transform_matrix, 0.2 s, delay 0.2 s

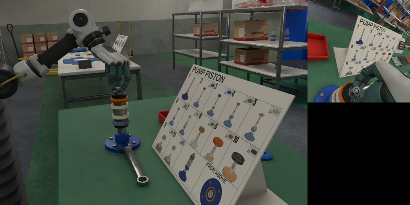R 497 -292 1005, 0 1 -100, 66 -75 0, 16, tips 14 31 125, 23 62 125, 6 62 126, -9 40 65, -21 39 59. Base. Camera 265 -1150 1209, 36 89 -29, 92 -39 -4
matrix: 0.751 0.661 0.004 0.497 0.661 -0.751 0.007 -0.292 0.008 -0.002 -1.000 1.005; gripper: 0.016; thumb: 0.014 0.031 0.125; index: 0.023 0.062 0.125; middle: 0.006 0.062 0.126; ring: -0.009 0.040 0.065; little: -0.021 0.039 0.059
base: 0.000 0.000 0.000

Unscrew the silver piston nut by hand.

matrix: 0.341 0.940 -0.002 0.498 0.940 -0.341 0.004 -0.293 0.003 -0.004 -1.000 1.004; gripper: 0.000; thumb: 0.015 0.040 0.122; index: 0.023 0.060 0.125; middle: 0.006 0.058 0.124; ring: -0.010 0.040 0.065; little: -0.021 0.039 0.058
